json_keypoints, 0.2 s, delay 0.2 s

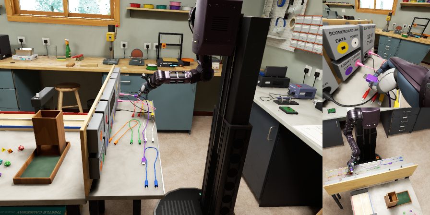R 365 -273 141, 55 4 -83, 8 -100 0, 5, tips 14 28 104, 13 52 105, 6 38 53, -8 36 47, -19 35 43. Base. Camera 362 1061 611, -10 -92 -38, -100 8 6
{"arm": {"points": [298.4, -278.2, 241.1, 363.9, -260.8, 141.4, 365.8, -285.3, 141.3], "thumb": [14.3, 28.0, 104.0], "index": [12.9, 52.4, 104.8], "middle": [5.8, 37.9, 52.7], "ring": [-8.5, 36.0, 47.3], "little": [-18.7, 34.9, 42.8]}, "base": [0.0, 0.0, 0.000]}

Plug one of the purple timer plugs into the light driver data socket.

{"arm": {"points": [342.6, -295.7, 199.1, 409.7, -285.1, 99.7, 409.9, -305.1, 99.7], "thumb": [14.5, 42.3, 99.1], "index": [14.9, 38.6, 99.9], "middle": [5.7, 37.5, 53.0], "ring": [-8.9, 35.4, 46.9], "little": [-17.6, 34.1, 43.4]}, "base": [0.0, 0.1, 0.000]}
